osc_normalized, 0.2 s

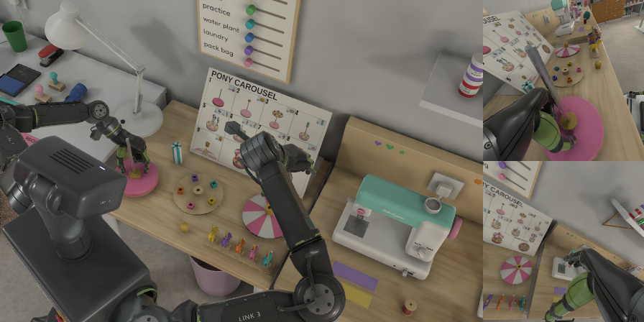R 484 -129 360, 0 0 -100, 100 0 0, 96, tips 15 -12 123, 21 106 124, 4 106 125, -13 107 122, -28 104 102. L 371 373 8, -25 -27 -93, -74 68 0, 37, tips 15 -10 124, 15 -80 125, 6 -44 74, -10 -41 63, -21 -40 58. Base. Camera -104 -564 1329, 45 43 -78, 72 -69 3

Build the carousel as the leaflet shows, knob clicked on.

[0.000, 0.000, 0.000, 0.000, 0.000, 0.000, -1.00, 0.000, 0.000, 0.000, 0.000, 0.000, 0.000, 0.000, 0.000, 0.000, 0.000, 0.000, 0.000, 0.000, 0.000, 0.000, 0.076, 0.039, 0.118, -0.002, 0.005, 0.040, 0.27, 0.004, -0.030, 0.000, 0.000, 0.000, 0.000, 0.000, 0.000, 0.000, 0.000, 0.000, 0.007, -0.004, 0.001, 0.010, 0.000, 0.000, 0.000]
